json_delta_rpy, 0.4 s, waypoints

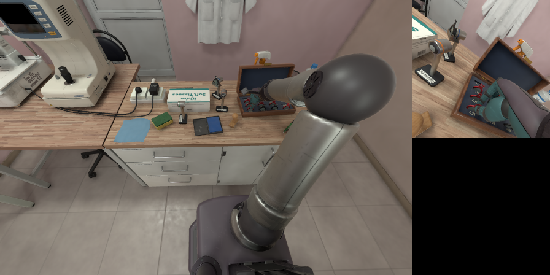R 599 -124 61, 8 1 -100, 99 -8 8, 0, tips 15 40 125, 17 55 126, 6 44 74, -10 40 66, -21 39 59. Base. Head -3 54. Camera 14 149 606, 58 -3 -81, -5 -100 0

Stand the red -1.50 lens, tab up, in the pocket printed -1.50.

{"arm": {"position": {"x": 1.6, "y": 0.1, "z": 23.4}, "thumb": {"thumb_x": 0.8, "thumb_y": 8.9, "thumb_z": -3.2}, "index": {"index_x": 1.1, "index_y": -8.4, "index_z": -2.6}, "middle": {"middle_x": 1.0, "middle_y": 0.0, "middle_z": -3.0}, "ring": {"ring_x": 0.0, "ring_y": 0.0, "ring_z": -3.0}, "little": {"little_x": 1.0, "little_y": 0.0, "little_z": -3.4}}, "base": {"forward": 0.1, "left": -0.1, "turn_left": 0.0}}
